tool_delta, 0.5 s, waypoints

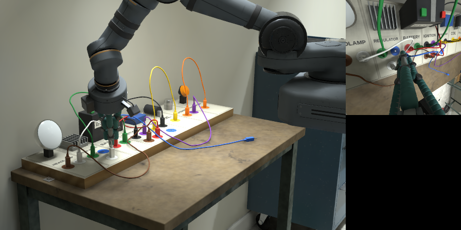R -169 511 1450, -2 89 46, -10 -46 88, 14. Base. Camera 585, 0 29 96, 100 -1 0

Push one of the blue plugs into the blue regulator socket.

R523493494500500500486
